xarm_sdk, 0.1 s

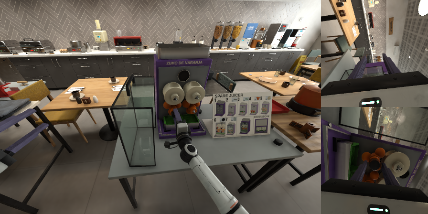R 687 -50 182, 98 18 -1, -1 7 100, 56. L 431 484 343, 99 -11 1, -1 2 100, 61. Base. Head 4 36. Camera 157 6 622, 81 5 -59, 7 -100 0
right.set_servo_cartesian([687.0, -49.9, 182.0, 90.3, 4.1, 100.3])
right.set_gripper_position(371)
left.set_servo_cartesian([431.3, 483.5, 342.9, 89.2, 0.9, 83.6])
left.set_gripper_position(408)
base.move(0.0, 0.0, 0.0)
head.move(3.9, 36.0)

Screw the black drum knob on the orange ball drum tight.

right.set_servo_cartesian([687.7, -48.9, 182.9, 90.3, 4.1, 100.3])
right.set_gripper_position(198)
left.set_servo_cartesian([431.5, 483.4, 342.8, 89.2, 0.9, 83.6])
